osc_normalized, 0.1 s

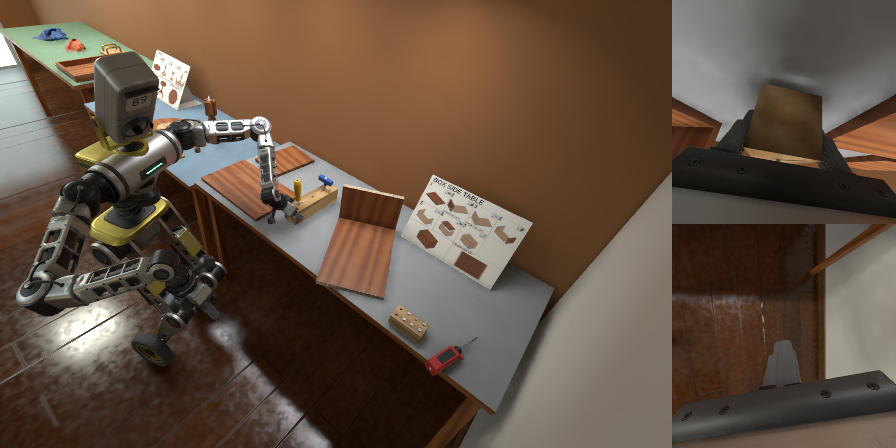R 528 -317 939, 43 13 -90, 90 -17 40, 0. L 468 346 777, 25 59 -77, -92 39 0, 70. Base. Camera 949 -743 1780, -19 72 -66, 94 33 9

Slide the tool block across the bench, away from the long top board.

[0.000, 0.000, 0.000, 0.000, 0.000, 0.000, 1.00, 0.053, 0.079, 0.000, 0.000, 0.000, 0.000, -0.09, 0.000, 0.000, 0.000]
